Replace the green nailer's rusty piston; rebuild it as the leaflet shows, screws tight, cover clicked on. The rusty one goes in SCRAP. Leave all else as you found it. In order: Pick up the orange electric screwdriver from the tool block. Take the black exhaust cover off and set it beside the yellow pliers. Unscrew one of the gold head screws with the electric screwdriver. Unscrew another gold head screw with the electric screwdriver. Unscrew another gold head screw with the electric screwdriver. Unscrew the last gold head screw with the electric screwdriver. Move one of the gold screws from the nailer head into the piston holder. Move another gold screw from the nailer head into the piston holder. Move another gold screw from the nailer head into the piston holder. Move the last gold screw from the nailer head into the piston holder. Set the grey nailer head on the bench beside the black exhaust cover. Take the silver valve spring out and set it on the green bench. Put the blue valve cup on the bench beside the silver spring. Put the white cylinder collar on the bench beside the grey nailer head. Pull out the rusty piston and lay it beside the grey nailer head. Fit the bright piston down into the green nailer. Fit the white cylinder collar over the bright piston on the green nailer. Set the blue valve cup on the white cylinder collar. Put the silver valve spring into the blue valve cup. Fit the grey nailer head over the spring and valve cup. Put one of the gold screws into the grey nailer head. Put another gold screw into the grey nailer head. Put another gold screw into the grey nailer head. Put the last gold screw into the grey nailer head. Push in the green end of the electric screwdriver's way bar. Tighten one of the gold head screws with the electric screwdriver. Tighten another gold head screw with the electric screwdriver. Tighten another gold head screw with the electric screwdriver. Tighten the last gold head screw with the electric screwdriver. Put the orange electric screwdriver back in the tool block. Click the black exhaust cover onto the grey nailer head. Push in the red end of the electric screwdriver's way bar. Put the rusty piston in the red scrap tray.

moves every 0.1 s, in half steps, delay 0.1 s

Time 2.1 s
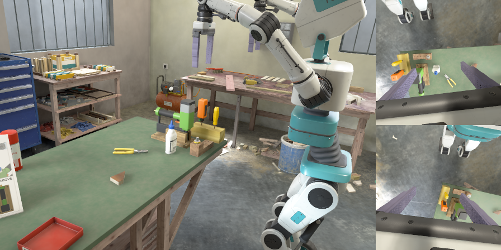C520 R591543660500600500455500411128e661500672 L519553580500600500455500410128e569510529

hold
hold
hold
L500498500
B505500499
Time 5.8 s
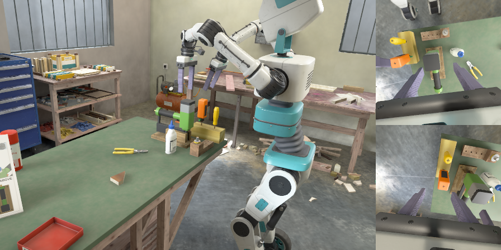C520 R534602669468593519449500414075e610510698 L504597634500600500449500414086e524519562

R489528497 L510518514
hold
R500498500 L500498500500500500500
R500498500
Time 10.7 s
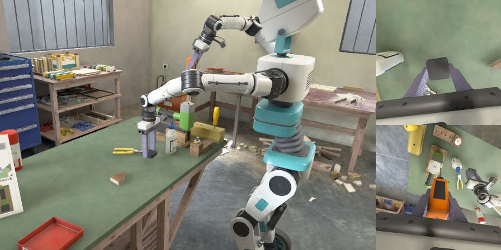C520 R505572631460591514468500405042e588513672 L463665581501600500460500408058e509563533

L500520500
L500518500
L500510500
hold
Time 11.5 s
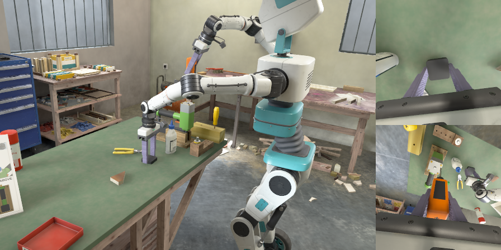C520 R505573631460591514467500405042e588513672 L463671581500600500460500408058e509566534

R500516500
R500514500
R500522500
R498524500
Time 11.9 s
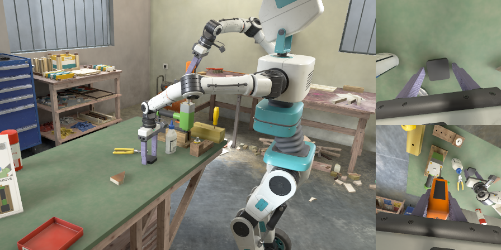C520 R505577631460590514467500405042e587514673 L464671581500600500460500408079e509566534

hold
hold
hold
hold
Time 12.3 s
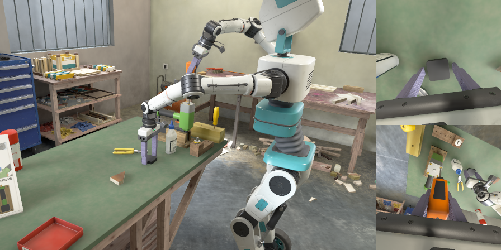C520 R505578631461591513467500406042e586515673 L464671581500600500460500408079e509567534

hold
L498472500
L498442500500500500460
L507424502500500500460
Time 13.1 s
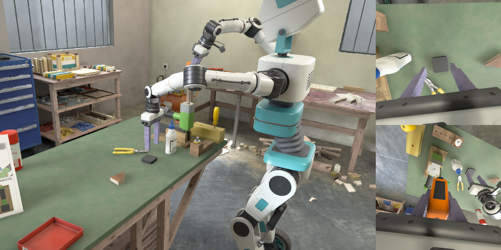C520 R505578631460591513467500405042e587515673 L468650582499600500459500409058e511556526

L545418505500506498500e516458473
L543418506e516464475
L543416506500504498500e517462479
L543418506500506498500
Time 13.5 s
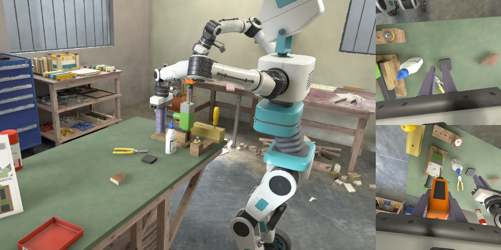C520 R505577631460591513467500405042e587515673 L477631583499600501455500410019e515546520

L543418506500506498500
L541420506500506498500
L539424507500506498500
L530438505
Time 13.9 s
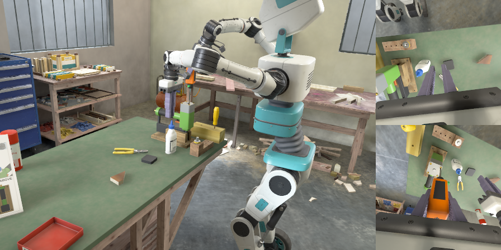C520 R505577631460591513467500405042e587515673 L487612584499600501451500413019e519539515

L519458503498502499500
L509480502
L500496502500502498500
hold
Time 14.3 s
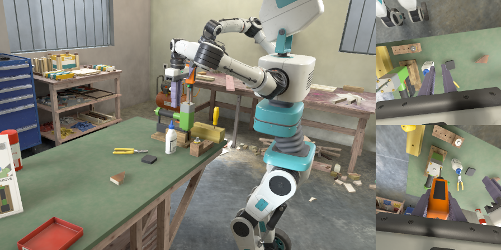C520 R505577631460591513467500405042e587515673 L493602585499600500449499414019e520535515

hold
hold
hold
L496504501
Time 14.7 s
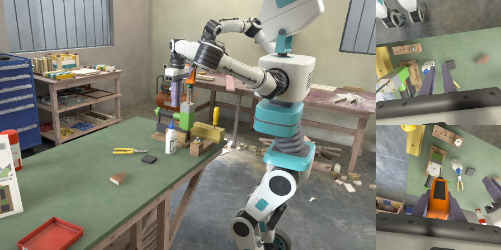C520 R505577631460591513467500405042e587515673 L493602585500600500449500414019e520536515

L494504501
hold
hold
hold
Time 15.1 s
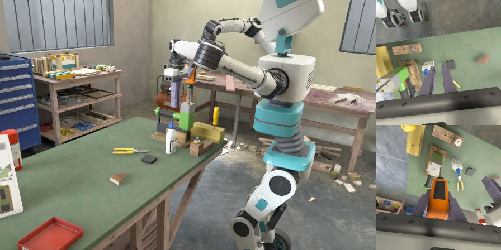C520 R505577631460591513467500405042e587515673 L492602585500600500449500414019e520536515

hold
hold
R498504500
R498486500
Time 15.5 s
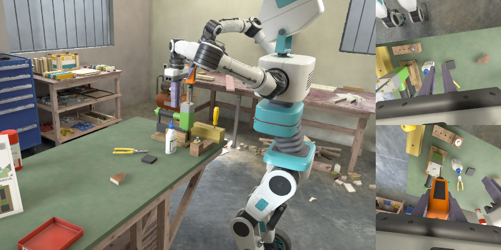C520 R505577631460591513467500405042e587515673 L492602585500600500449500414019e520536515

R498474500
R497470503
R475484515e496502493
R452498529e483514492
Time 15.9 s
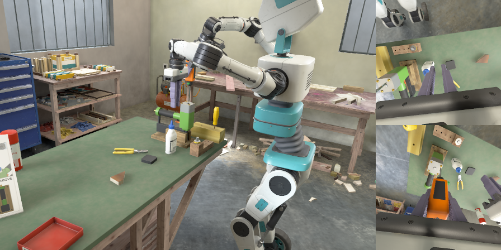C520 R505573631460591514467500405042e587514672 L492602585500600500449500414019e520536515

R454512528e481520497
R471518518e488516501
R489510507
hold
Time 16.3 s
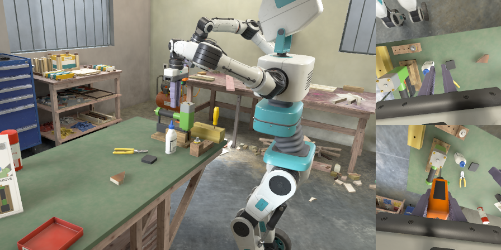C520 R496575637461591514468500405042e583518671 L492603585500600500449500414019e520535515

hold
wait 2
R502500500
R502504500
R500510500
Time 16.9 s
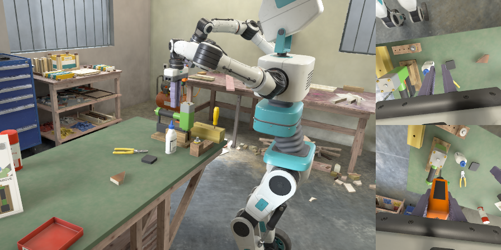C520 R496576637460591514468500405042e583518671 L492603585500600500449500414019e520535515

R500512500
R500514500
R498516500
R498518500
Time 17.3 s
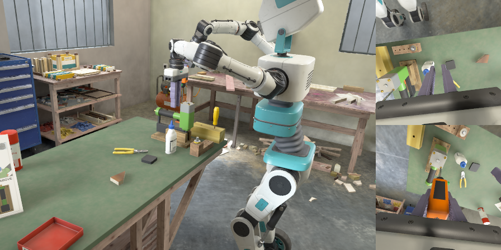C520 R496578637460591514467500405042e583519672 L492602585500600500449500414019e520535515

hold
hold
hold
hold
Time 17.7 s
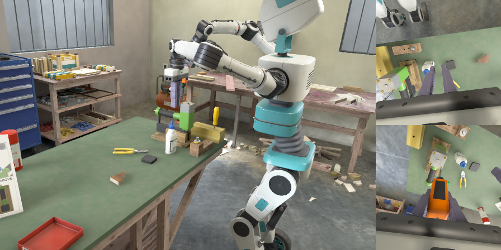C520 R496578637460591514467500406042e583519672 L492602585500600500449500414019e520535515

hold
hold
hold
hold
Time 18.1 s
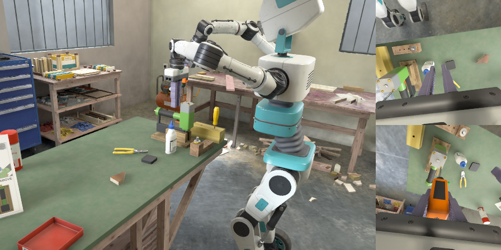C520 R496578637460591514467500406042e583519672 L492602585500600500449500414019e520536515

hold
hold
hold
hold
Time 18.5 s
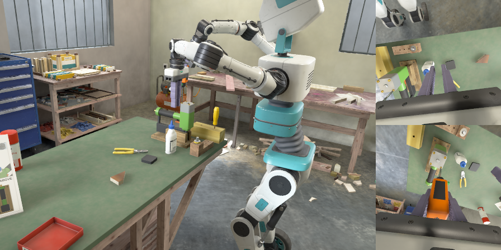C520 R496577637460591514467500406042e583519672 L492602585500600500449500414019e520536515

hold
hold
hold
hold
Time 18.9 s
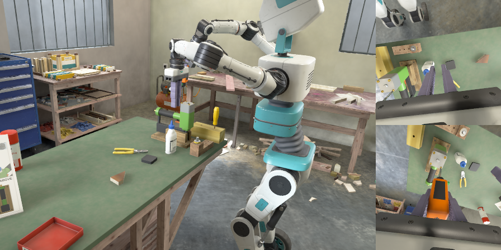C520 R496577637460591514467500406042e583519672 L492602585500600500449500414019e520536515

hold
hold
hold
hold
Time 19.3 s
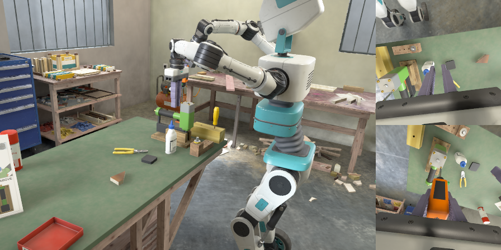C520 R496577637460591514467500406042e583519672 L492602585500600500449500414019e520536515

hold
hold
hold
hold
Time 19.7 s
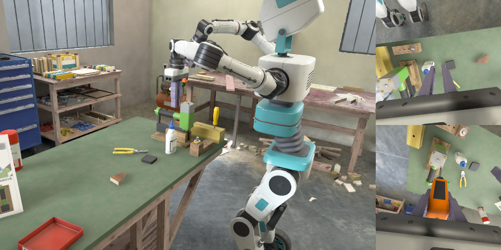C520 R496577637460591514467500406042e583519672 L492602585500600500449500414019e520536515

hold
R498504500
R500486500
R500474500
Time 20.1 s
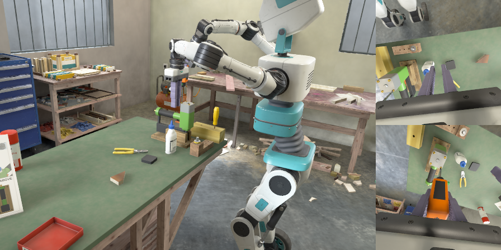C520 R496577637460591514467500405042e583519672 L492603585500600500449500414019e520536515

R503470503
R519484526e521486526
R531498550e534484551
R529510548e529492548
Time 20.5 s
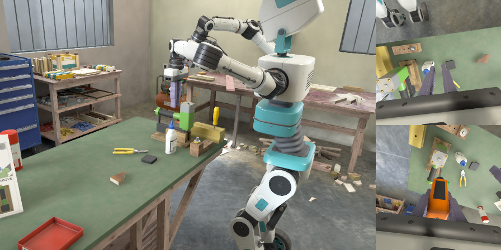C520 R497573639460591514468500405042e585517674 L492603585500600500449500414019e520536515

R518516529e516500531
R509512510e505502513
R502504501500500500500e503500503
hold
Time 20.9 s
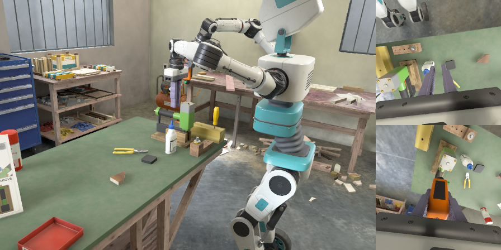C520 R501576646460591514468500405042e589516681 L492603585500600500449500414019e520536515

hold
R502500500
R502504500
R502508500
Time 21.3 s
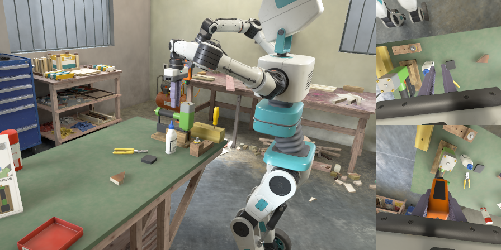C520 R502576646460591513468500405042e589516682 L492603585500600500449500414019e520536515

R500512500
R500516500
R498518500
R498518500
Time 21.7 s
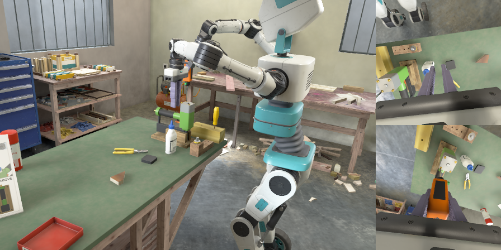C520 R502578646460591513468500405042e589517682 L492602585500600500449500414019e520536515

hold
hold
hold
hold
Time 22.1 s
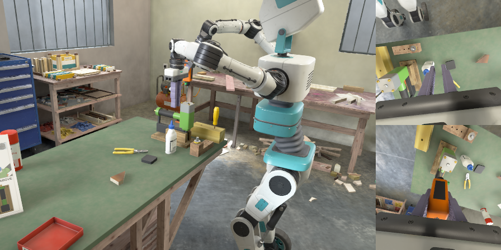C520 R502578646460591513468500405042e589517682 L492602585500600500449500414019e520536515

hold
hold
hold
hold
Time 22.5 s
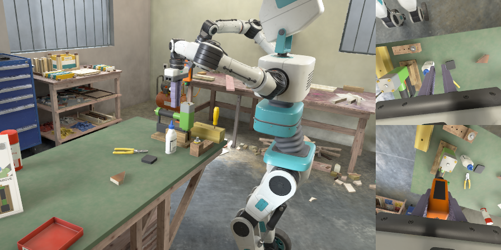C520 R502578646460591514468500405042e589517682 L492602585500600500449500414019e520536515

hold
hold
hold
hold
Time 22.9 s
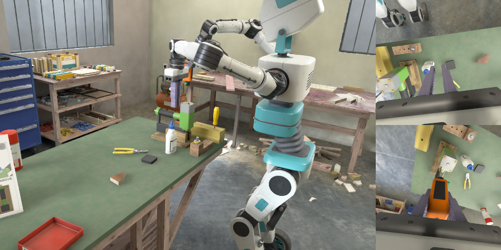C520 R502577646460591514468500405042e589517682 L492602585500600500449500414019e520536515

hold
hold
hold
hold
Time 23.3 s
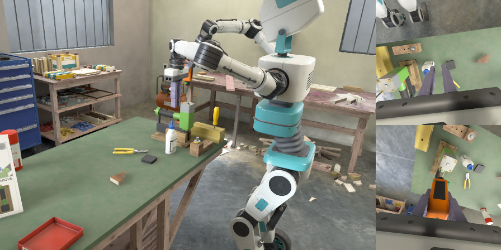C520 R502577646460591514468500405042e589517682 L492602585500600500449500414019e520536515

hold
hold
hold
hold
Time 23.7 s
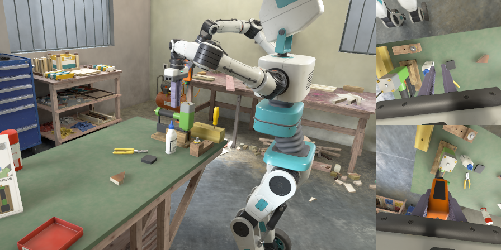C520 R502577646460591514467500406042e589517682 L492602585500600500449500414019e520536515

hold
hold
hold
hold
